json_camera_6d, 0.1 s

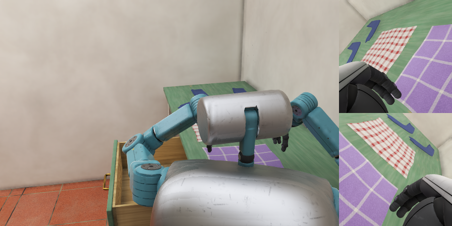R 422 119 1158, 5 93 37, -8 -36 93, 46, tips 15 17 124, 21 77 125, 4 78 125. L 161 124 1175, 4 93 37, -29 37 -88, 46, tips 15 -17 124, 21 -77 125, 4 -77 125. Base. Camera 1451, -4 -93 -37
{"right": {"position": [0.422, 0.119, 1.158], "rotation": [-0.996, 0.073, -0.055, -0.078, -0.363, 0.928], "gripper": 0.046, "thumb": [0.015, 0.017, 0.124], "index": [0.021, 0.077, 0.125], "middle": [0.004, 0.078, 0.125]}, "left": {"position": [0.161, 0.124, 1.175], "rotation": [0.956, 0.069, -0.284, -0.289, 0.371, -0.883], "gripper": 0.046, "thumb": [0.015, -0.017, 0.124], "index": [0.021, -0.077, 0.125], "middle": [0.004, -0.077, 0.125]}, "base": [0.000, 0.000, 0.000]}

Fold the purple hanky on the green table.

{"right": {"position": [0.417, 0.132, 1.180], "rotation": [-0.996, 0.070, -0.047, -0.069, -0.364, 0.929], "gripper": 0.046, "thumb": [0.015, 0.016, 0.124], "index": [0.021, 0.078, 0.125], "middle": [0.004, 0.077, 0.125]}, "left": {"position": [0.174, 0.141, 1.184], "rotation": [0.991, 0.007, -0.134, -0.127, 0.377, -0.917], "gripper": 0.046, "thumb": [0.016, -0.016, 0.124], "index": [0.021, -0.078, 0.125], "middle": [0.004, -0.078, 0.125]}, "base": [0.000, 0.000, 0.000]}
